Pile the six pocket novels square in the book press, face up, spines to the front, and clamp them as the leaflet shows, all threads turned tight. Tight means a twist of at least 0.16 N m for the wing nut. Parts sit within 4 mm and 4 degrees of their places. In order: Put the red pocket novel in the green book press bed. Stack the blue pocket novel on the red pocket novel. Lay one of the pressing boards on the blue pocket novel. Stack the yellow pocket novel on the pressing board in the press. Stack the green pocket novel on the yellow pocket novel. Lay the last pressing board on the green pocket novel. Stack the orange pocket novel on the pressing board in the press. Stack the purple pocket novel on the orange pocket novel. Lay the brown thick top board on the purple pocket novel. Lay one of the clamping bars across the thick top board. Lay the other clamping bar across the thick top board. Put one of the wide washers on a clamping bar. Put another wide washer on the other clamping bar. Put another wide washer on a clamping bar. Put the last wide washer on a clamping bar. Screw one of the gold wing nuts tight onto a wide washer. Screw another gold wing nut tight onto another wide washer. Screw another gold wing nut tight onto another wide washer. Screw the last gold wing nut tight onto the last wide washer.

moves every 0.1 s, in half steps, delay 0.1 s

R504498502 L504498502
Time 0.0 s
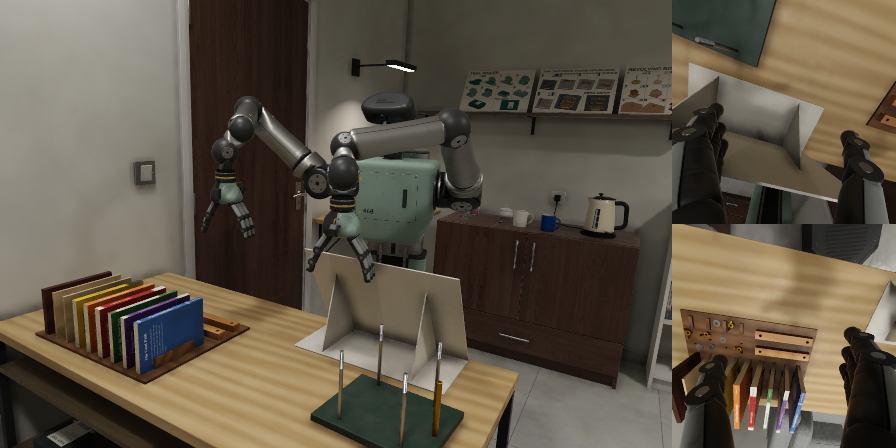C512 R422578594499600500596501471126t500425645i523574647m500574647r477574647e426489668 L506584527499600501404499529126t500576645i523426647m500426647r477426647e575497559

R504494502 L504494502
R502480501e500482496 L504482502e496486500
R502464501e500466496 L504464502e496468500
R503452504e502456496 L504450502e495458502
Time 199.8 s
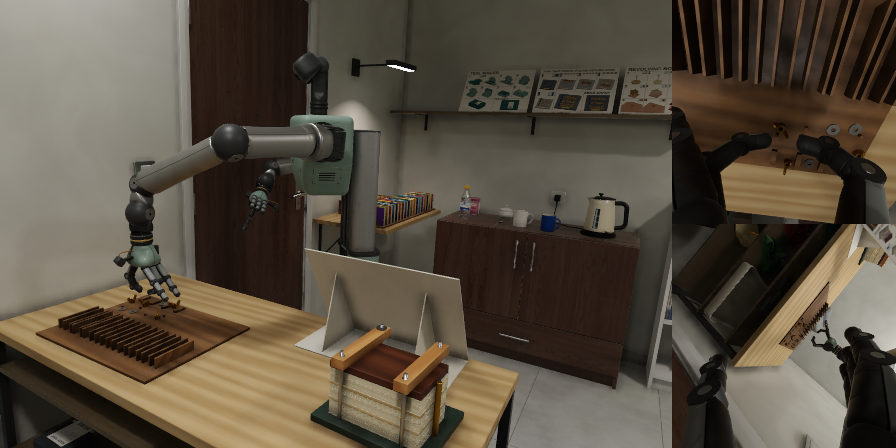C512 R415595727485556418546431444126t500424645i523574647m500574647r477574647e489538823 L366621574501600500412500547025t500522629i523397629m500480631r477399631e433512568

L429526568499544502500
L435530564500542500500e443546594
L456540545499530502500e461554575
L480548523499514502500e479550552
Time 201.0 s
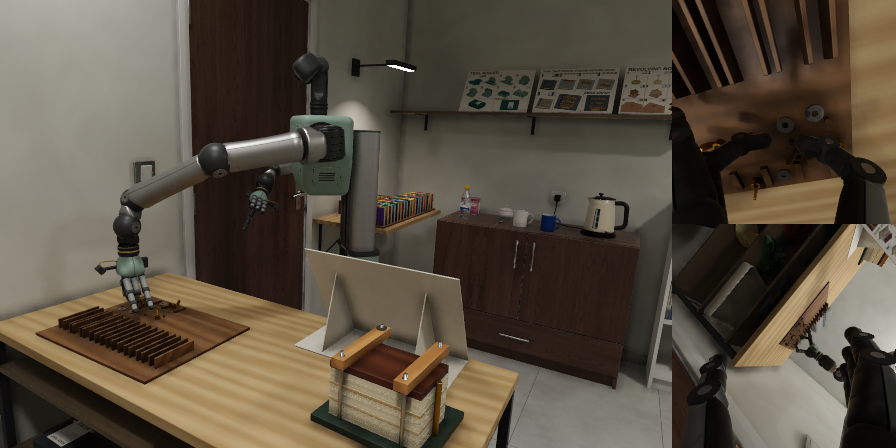C512 R415595727485556418546431444126t500424645i523574647m500574647r477574647e489538823 L349635590500600500434500575025t500522629i523397629m500480631r477399631e416526594

L504536502
L503532504
L504524502
L504516502
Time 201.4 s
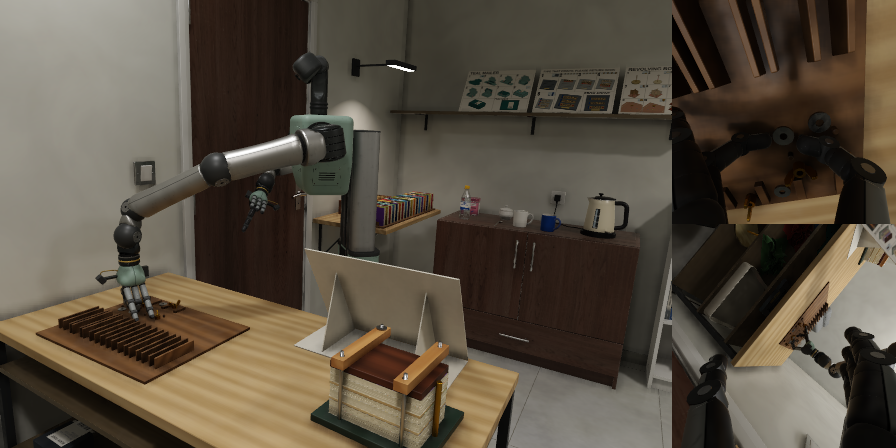C512 R415595727485556418546431444126t500424645i523574647m500574647r477574647e489538823 L349642591500600500434500575025t500522629i523397629m500480631r477399631e416533598

L503508499
hold
Lt500500501
hold
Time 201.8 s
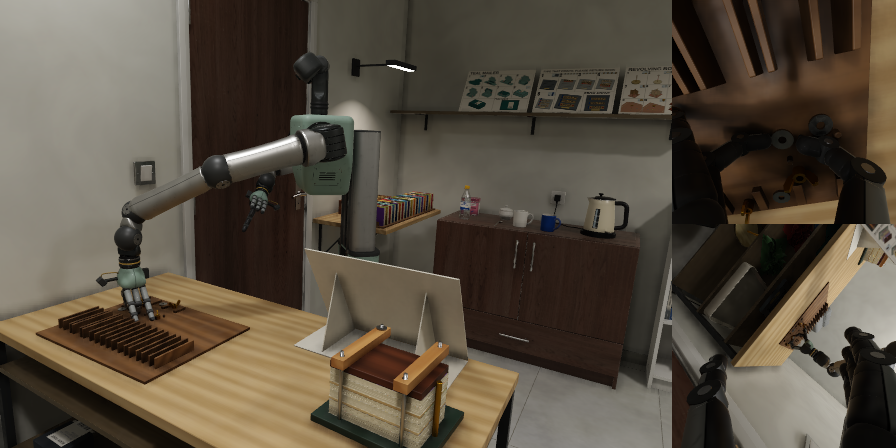C512 R415595727485556418546431444126t500424645i523574647m500574647r477574647e489538823 L349643591500600500434500575024t500522628i523397629m500480630r477399631e416535600

Lm500500501
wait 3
L505502498t500499501m500501501r500498498
Lt500496501m500504501
Lm500505500
Lt500496500
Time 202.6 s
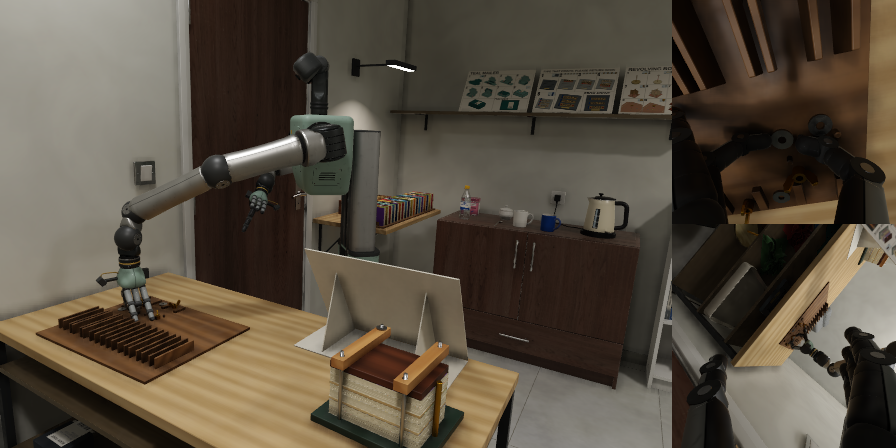C512 R415595727485556418546431444126t500424645i523574647m500574647r477574647e489538823 L349643591500600500434500575022t500521629i523397629m500481630r477399631e416535600

L505502498t500497500m500505500
Lt500501500m500501500r500498498
Lt500500499i500502501m500504498r500500499
Lt500499499i500505504m500505498r500503502
L505500498t500497499i500506505m500505498r500504503
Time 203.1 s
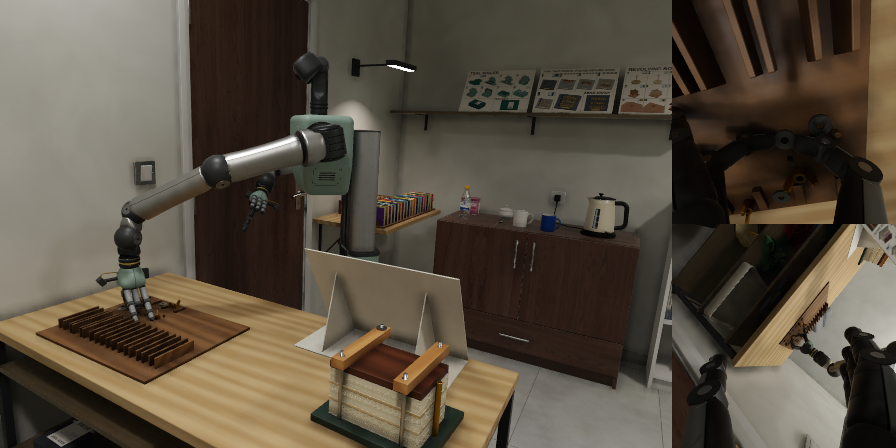C512 R415595727485556418546431444126t500424645i523574647m500574647r477574647e489538823 L349643591500600500434500575017t500519628i523399630m500484630r477400632e416535600

L504492500i500506505r500505504
L503482499i500506505
L503460499t500496498i500506505m500506498r500504503
L503442499i500507505r500502502
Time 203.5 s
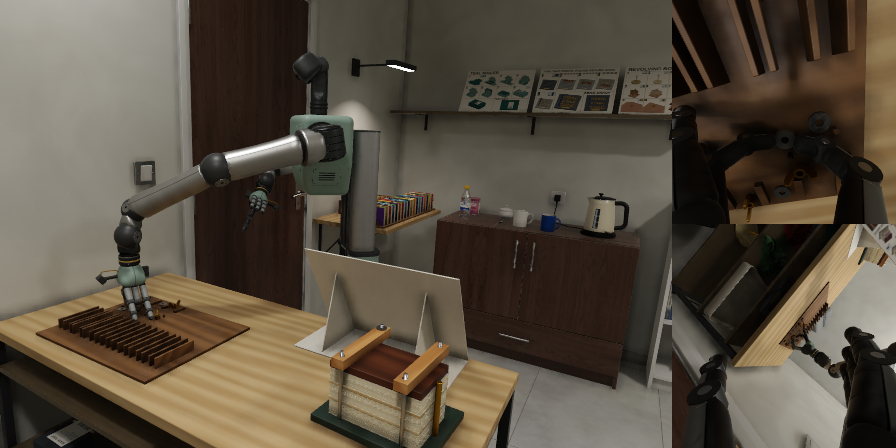C512 R415595727485556418546431444126t500424645i523574647m500574647r477574647e489538823 L349641591500600500434500575016t500519629i523405636m500485630r477408638e416533598

L504434497
L505440498r500501500
L504460500i500504502r500501501
Li500504502r500503502
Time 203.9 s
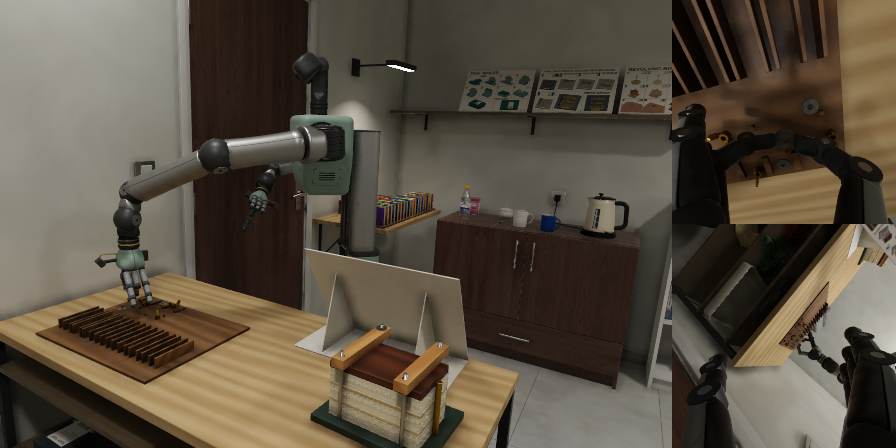C512 R415595727485556418546431444126t500424645i523574647m500574647r477574647e489538823 L350628591499600500434500575016t500519629i523411640m500485631r477411639e417523591

Li500504502m500506497r500505503
Li500505503r500503502
hold
Li500504502r500501501
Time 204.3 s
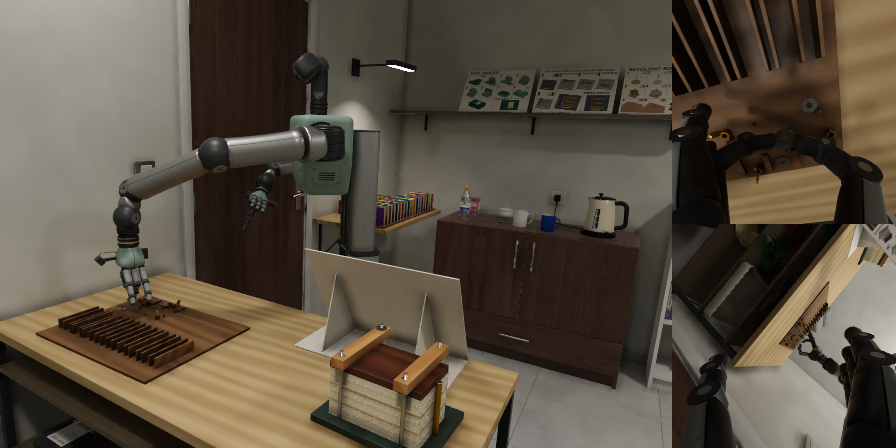C512 R415595727485556418546431444126t500424645i523574647m500574647r477574647e489538823 L349628591500600500434500575016t500519629i523416643m500485631r477414642e417522590

L505498498i500502501r500501500
L506500496r500499499
Li500501500r500498498
hold
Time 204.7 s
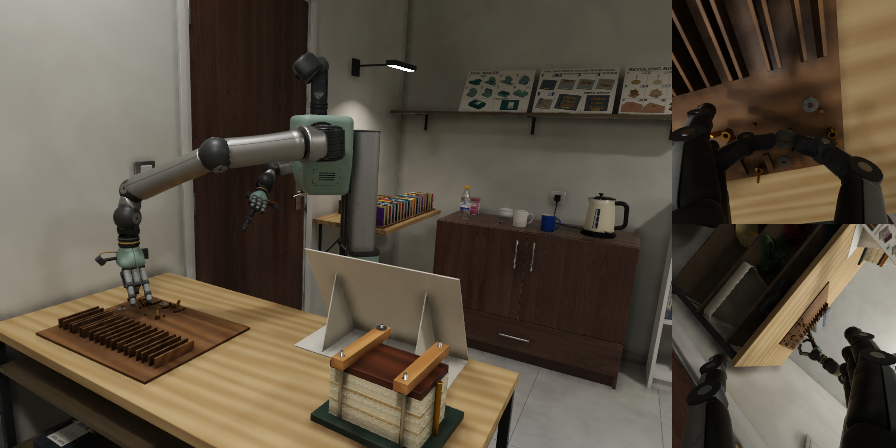C512 R415595727485556418546431444126t500424645i523574647m500574647r477574647e489538823 L350628591500600500434500575016t500519629i523419644m500485631r477417644e417522590

hold
Li500502501 B497501505
B490503518
B480506535
B472509550
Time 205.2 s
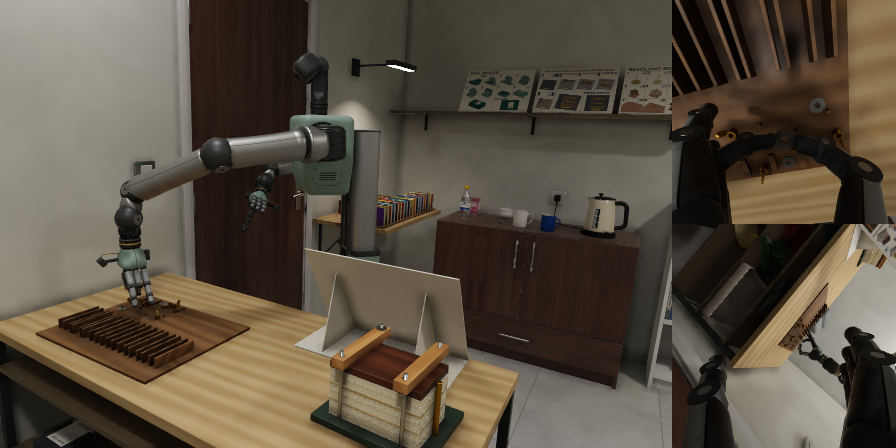C512 R415596725487556418547431446126t500424645i523574647m500574647r477574647e488538823 L353628587500600500432500573016t500519629i523421645m500485631r477417644e422522588

B466510559
B466510559
B470509552
B478506539
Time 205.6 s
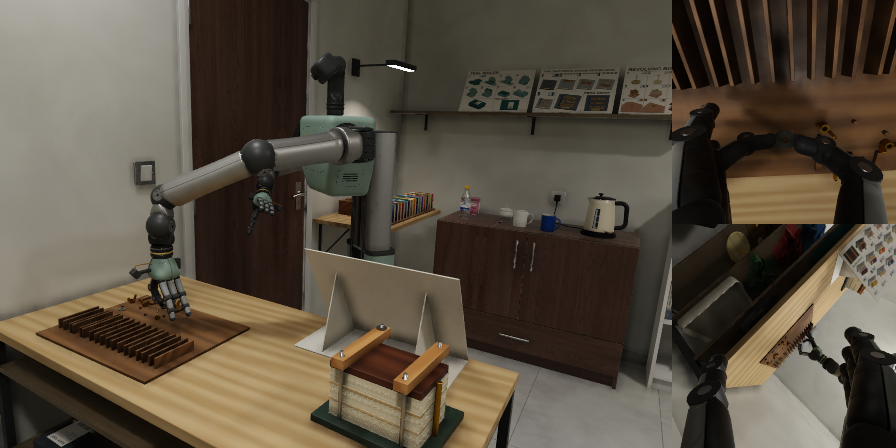C512 R427595711501556417556431454126t500424645i523574647m500574647r477574647e481537819 L388627564499600500421499561016t500519629i523422645m500485631r477417644e454522576

B489503521
hold
hold
hold
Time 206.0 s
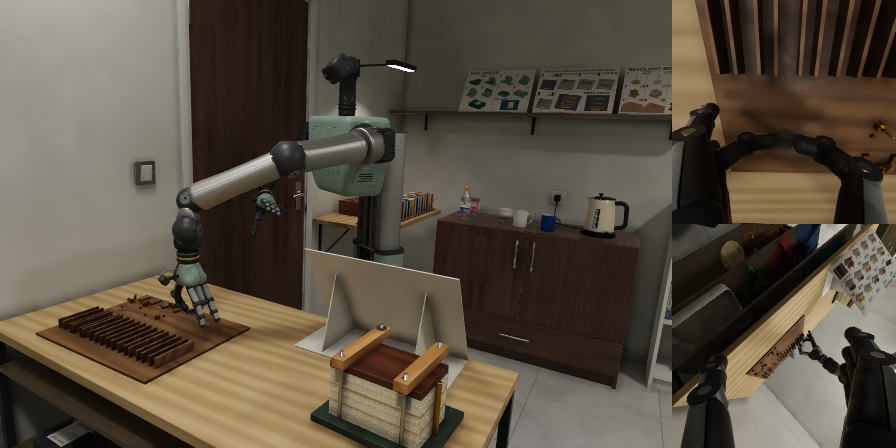C512 R431595705507556417559431458126t500424645i523574647m500574647r477574647e477538817 L404628557499600500417499555016t500519629i523422645m500485631r477417644e468522574

hold
hold
hold
hold
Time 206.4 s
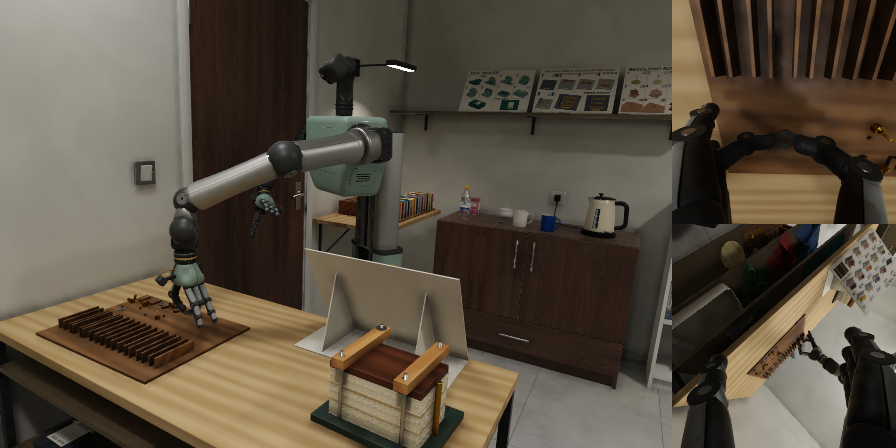C512 R430595705507556417559431458126t500424645i523574647m500574647r477574647e477538817 L403628557500600500417500555016t500519629i523422645m500485631r477417644e468522573

hold
L526490488500494500500
L555478474500488500500
L579468461500484500500
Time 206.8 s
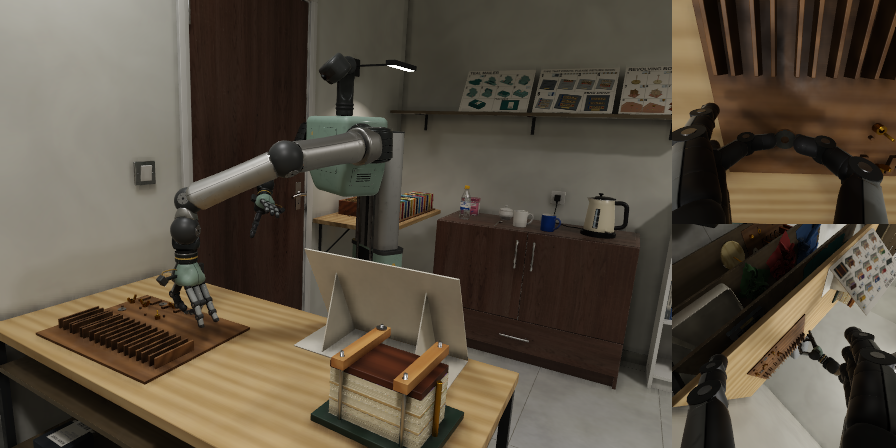C512 R430596706507556417559431458126t500424645i523574647m500574647r477574647e477538817 L404627556500600500416500554016t500519629i523422645m500485631r477417644e470521571

L590464457502482501500
R504498500 L595462455502480501500
L593462456500480500500
L591464455501480498500
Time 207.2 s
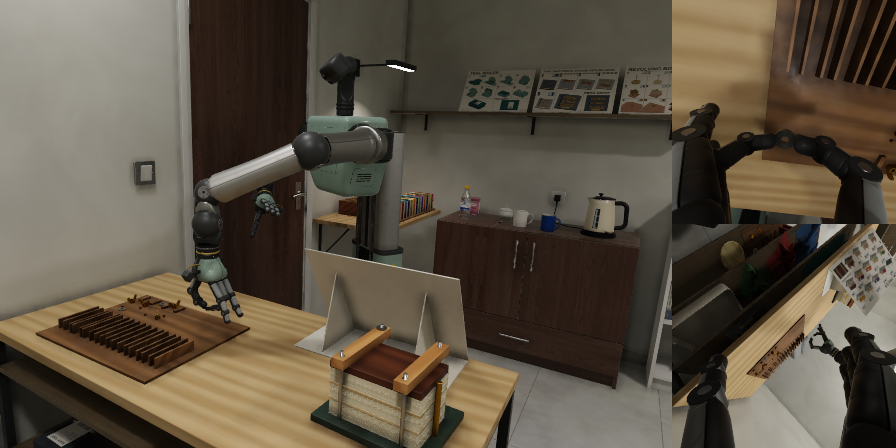C512 R431595705507556417559431458126t500424645i523574647m500574647r477574647e477538817 L423620547499600500409499542016t500519629i523422645m500485631r477417644e489514556

L593466456501478498500
L593468456500478500500
L595470455500480500500
L595470455501480498500
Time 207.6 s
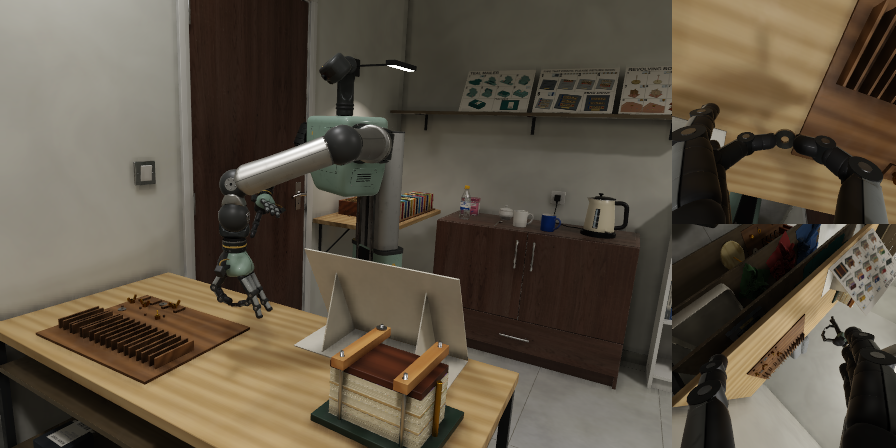C512 R430595705507556417559431458126t500424645i523574647m500574647r477574647e477538817 L442612536499600500404500527016t500519629i523422645m500485631r477417644e509510548

L593472454501480498500
L593474454500480500500
L595476455500480500500
L598476454501478498500
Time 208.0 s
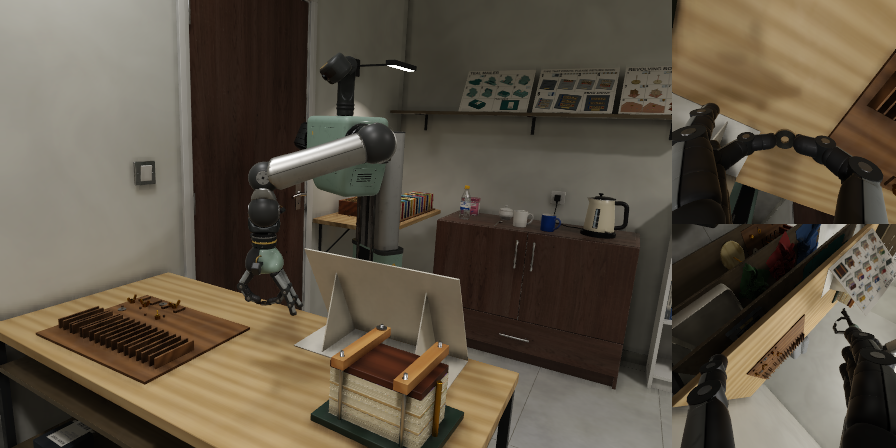C512 R431595705507556417559431458126t500424645i523574647m500574647r477574647e477538817 L462607526500600500401500512016t500519629i523422645m500485631r477417644e528508544

L595478455501478498500e573496505
L596478453500478500500e569496509
L595478455500480500500
L594480457501480498500
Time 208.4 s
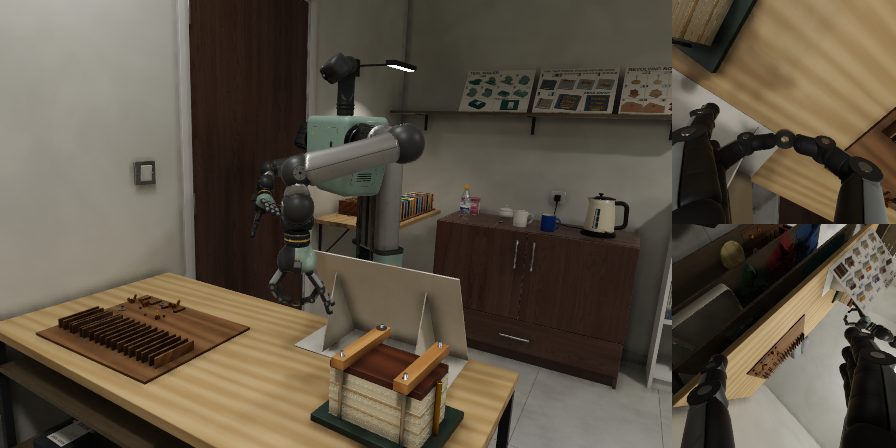C512 R431595705507556417559431458126t500424645i523574647m500574647r477574647e477538817 L483602515500600500400500495016t500519629i523422645m500485631r477417644e546508545

L595480455501478498500
L595484455499478497500
L595484455498480499500
L581488462498482499500
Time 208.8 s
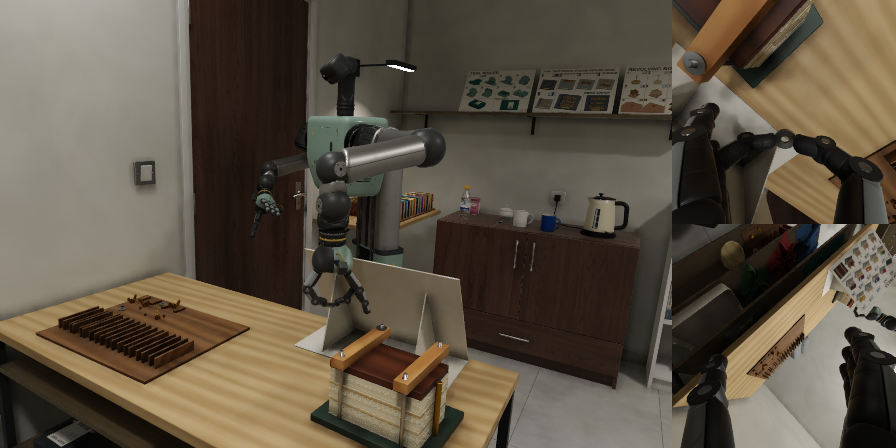C512 R431595705507556417559431458126t500424645i523574647m500574647r477574647e477538817 L504598504500600501402500479016t500519629i523422645m500485631r477417644e559510548

L569490467501484498500
L564492469501486498500
L567492468499484497500
L571492468499484497500
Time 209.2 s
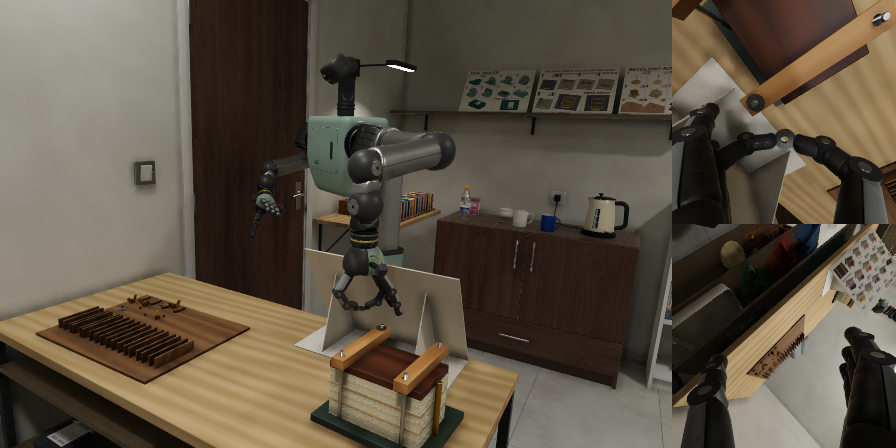C512 R431595705507556417559431458126t500424645i523574647m500574647r477574647e477538817 L520596496500600501405501468016t500519629i523422645m500485631r477417644e564512550

L578492463499484497500
L587494458499480497500
L595494455499478497500
L598494454499478497500
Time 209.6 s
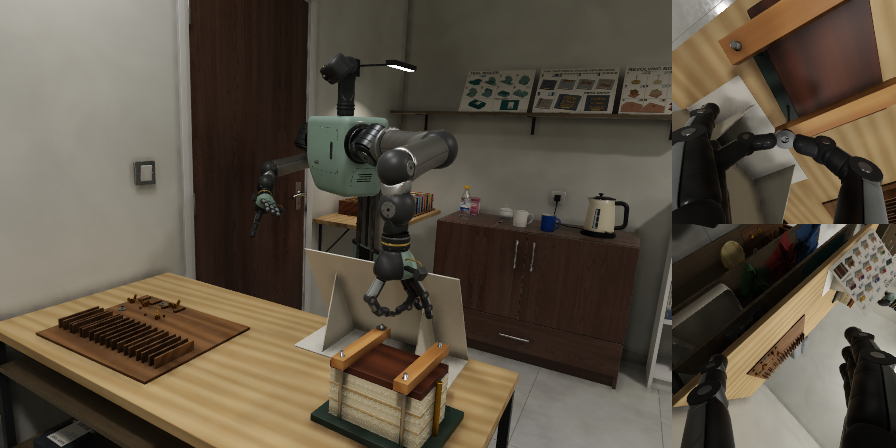C512 R431595705507556417559431458126t500424645i523574647m500574647r477574647e477538817 L537595487501600501411502455016t500519629i523422645m500485631r477417644e565511550

L588500461499480497500
L563510471499486497500
L538514481499492497500
L517508493
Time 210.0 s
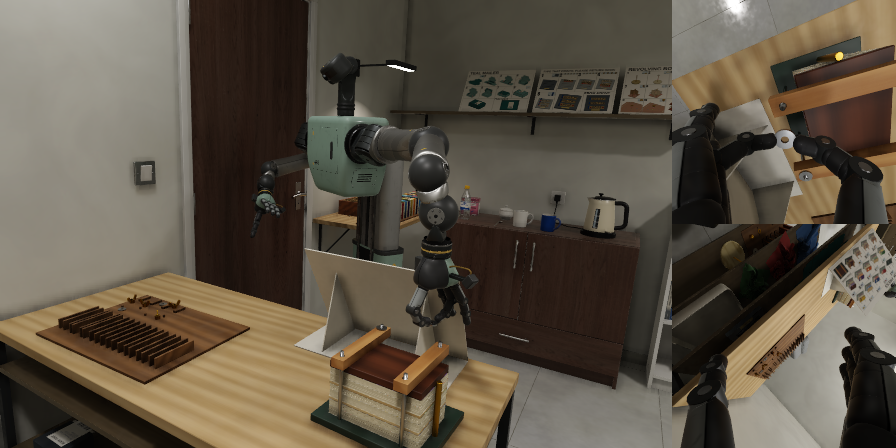C512 R431595705507556417559431458126t500424645i523574647m500574647r477574647e477538817 L555596478502600502418503443016t500519629i523422645m500485631r477417644e558509548

L504500500
hold
hold
hold
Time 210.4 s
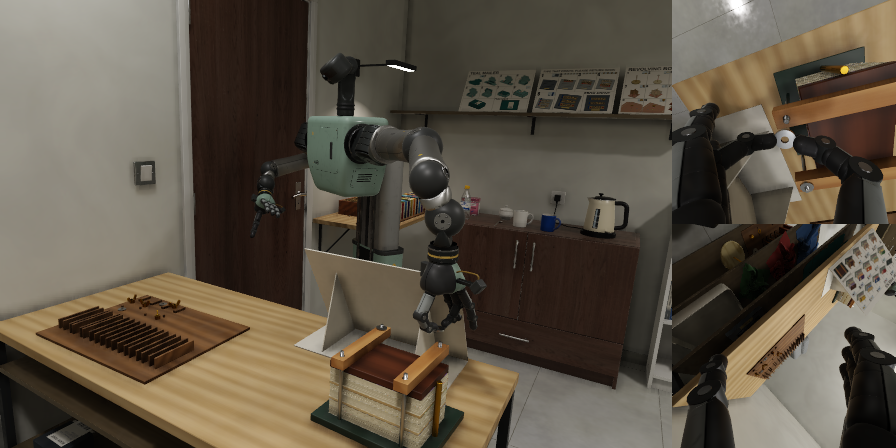C512 R431595705507556417559431458126t500424645i523574647m500574647r477574647e477538817 L557598476503600502419503442016t500519629i523422645m500485631r477417644e555510547

hold
L497496505
L497496505
hold
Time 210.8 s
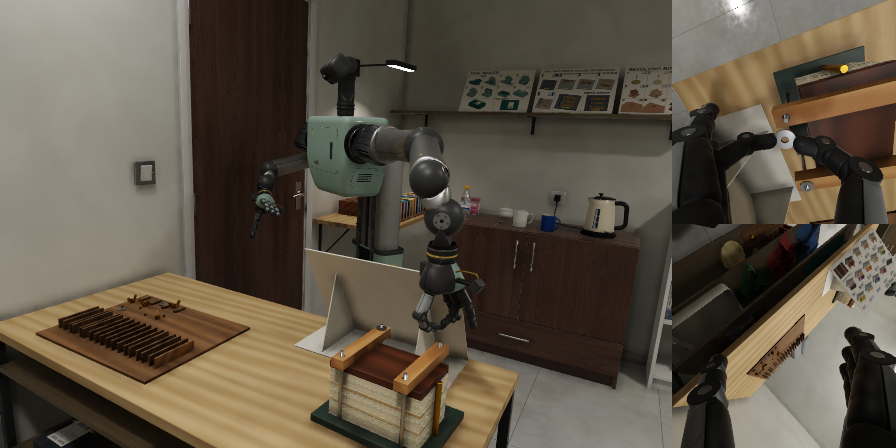C512 R431595705507556417559431458126t500424645i523574647m500574647r477574647e477538817 L557598477503600502419503442016t500519629i523422645m500485631r477417644e556510547

hold
L507508495498500499500e487512496
L512520488e470522492
L510526494e477524493
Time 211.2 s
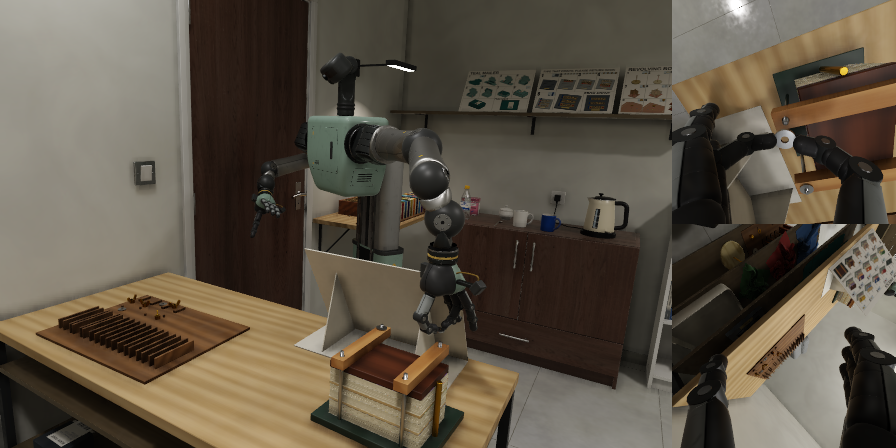C512 R431595705507556417559431458126t500424645i523574647m500574647r477574647e477538817 L557599476503600501419503442016t500519629i523422645m500485631r477417644e555510547

L503522499
L502514501
L501508503
L501504503
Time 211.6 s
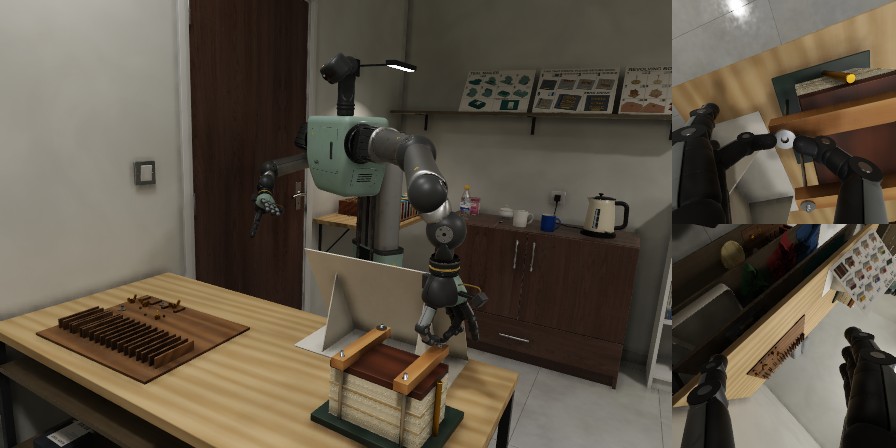C512 R431595705507556417559431458126t500424645i523574647m500574647r477574647e477538817 L558604475503600501419504442016t500519629i523422645m500485631r477417644e551514546

hold
hold
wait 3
L503496504
hold
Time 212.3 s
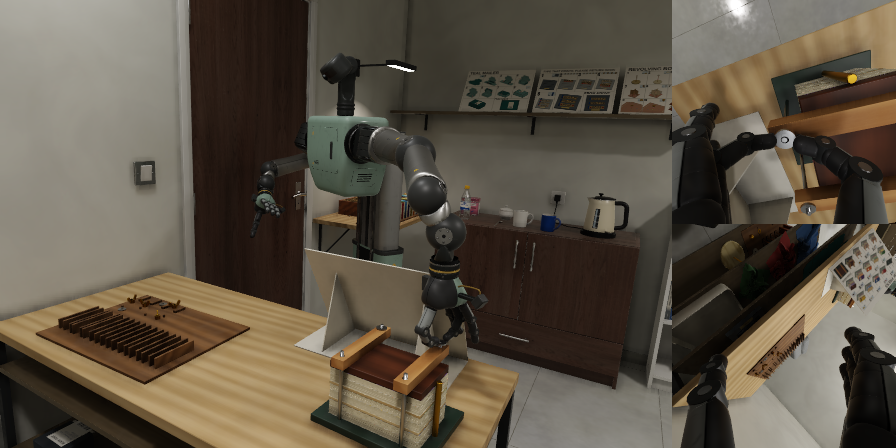C512 R431595705507556417559431458126t500424645i523574647m500574647r477574647e477538817 L558605475503600501419503442016t500519629i523422645m500485631r477417644e551515546

hold
hold
L501502503
L501508503t500497499m500505497r500495497
Lt500499500m500502499r500498499
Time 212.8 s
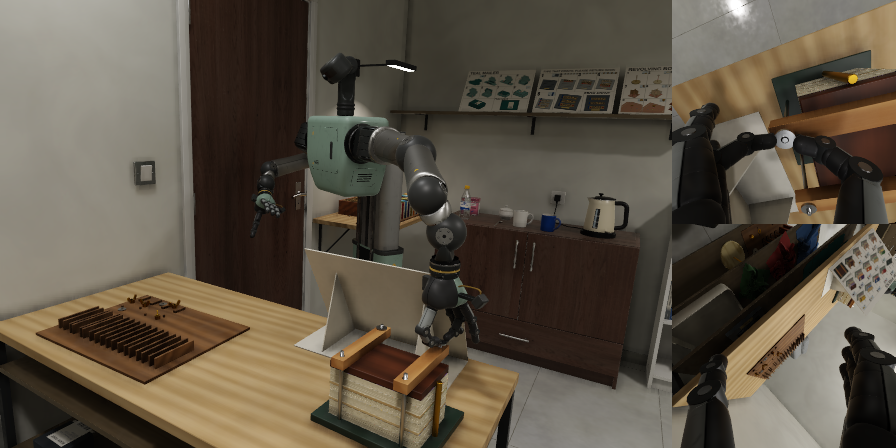C512 R431595705507556417559431458126t500424645i523574647m500574647r477574647e477538817 L558605475503600501419503442016t500519629i523422645m500485631r477417644e551515546

Lt500501500m500499500r500501500
Lr500501501
Lt500501500m500498500
Lt500504500i500491495m500495500r500493496
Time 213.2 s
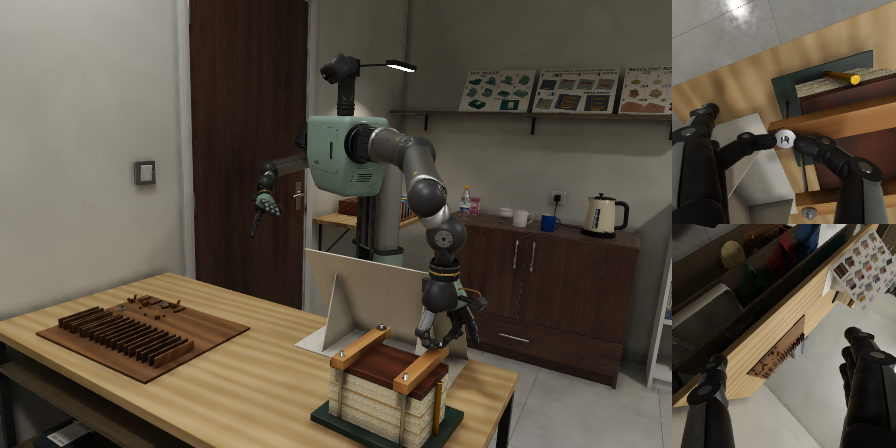C512 R431595705507556417559431458126t500424645i523574647m500574647r477574647e477538817 L558606475503600501419503442017t500519629i523422645m500485631r477417644e551515546

Lt500502500i500486492r500489493
Lt500502500i500486492r500488491
Li500487491r500493494
Li500488491r500490492
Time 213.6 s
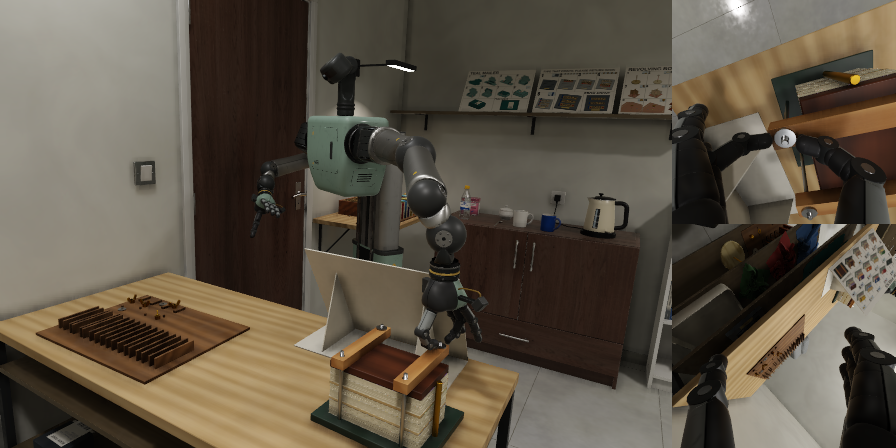C512 R431595705507556417559431458126t500424645i523574647m500574647r477574647e477538817 L558606475503600501419503442023t500521629i523411639m500480631r477408638e551515546

L501492503i500490492r500490492
L501468503
L501448503r500496496
L500460504i500498499r500498498
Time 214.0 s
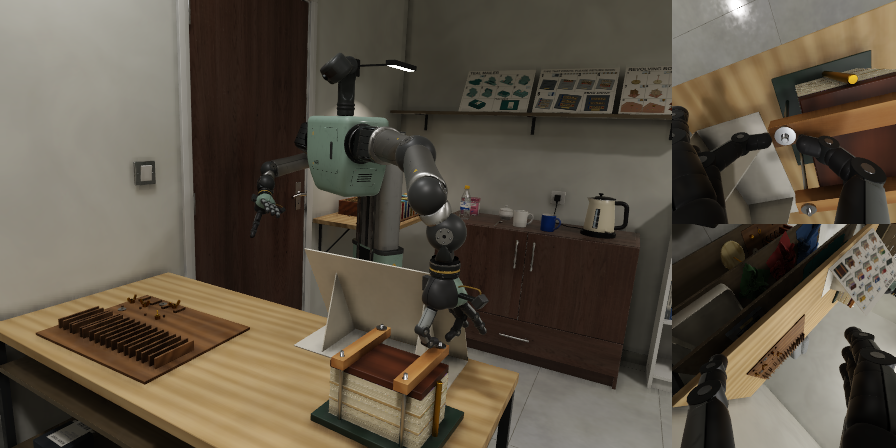C512 R431595705507556417559431458126t500424645i523574647m500574647r477574647e477538817 L558603475503600501419503442024t500522629i523399630m500480631r477400631e551514546

hold
L500496504
L501498503r500499499
B501500499
